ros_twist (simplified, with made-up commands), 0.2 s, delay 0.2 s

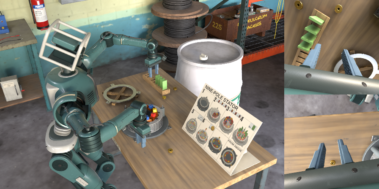R 361 -301 134, 1 0 -100, -49 87 0, 30. L 522 346 159, 1 -1 -100, -79 -62 0, 50. Base. Camera 279 -1450 1130, 7 85 -53, 99 -12 -5

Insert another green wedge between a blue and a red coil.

right_twist: {linear: {x: 0.000, y: 0.000, z: 0.000}, angular: {x: 0.00, y: 0.00, z: 0.00}}
right_gripper: {position: 0.030}
left_twist: {linear: {x: 0.058, y: 0.124, z: -0.052}, angular: {x: -0.03, y: -0.01, z: -0.37}}
left_gripper: {position: 0.050}
cmd_vel: {linear: {x: 0.000, y: 0.000}, angular: {z: 0.00}}
